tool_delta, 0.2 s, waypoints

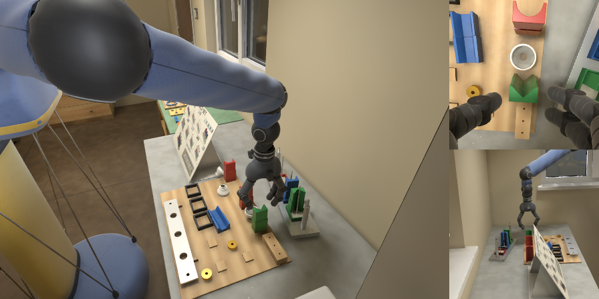R 97 589 591, 0 100 -1, 94 1 34, 57, tips 0 -41 176, 15 39 178, -15 39 178. Base. Camera 1471, -2 54 84, 100 4 0

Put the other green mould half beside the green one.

R500499520500500500501t500500500i500500500m500500500 B500500500
